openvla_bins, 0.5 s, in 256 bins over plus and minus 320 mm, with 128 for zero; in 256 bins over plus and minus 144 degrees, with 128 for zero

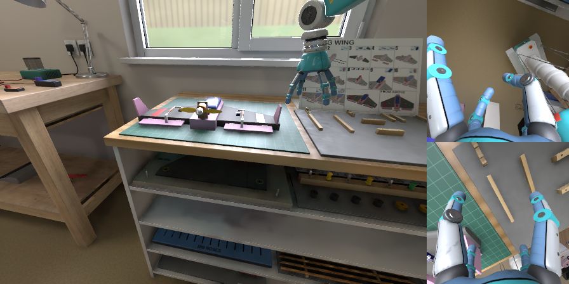R 304 -143 561, 16 89 43, 8 42 -90, 126, tips 0 -73 123, 72 0 123, 0 73 123, -73 0 123. L -392 22 36, 0 89 46, 65 -35 67, 26, tips 0 20 123, 96 0 108, 0 -19 123, -93 0 111. Base. Head -36 28. Camera 232, 0 -89 -46

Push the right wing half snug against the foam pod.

129 121 124 128 128 128 255 128 128 128 128 128 128 128 128 128 128 128 128 128 128 128 128 128 128 52 128 128 128 128 128 128 128 128 128 128 128 128 128 128 128 128 128
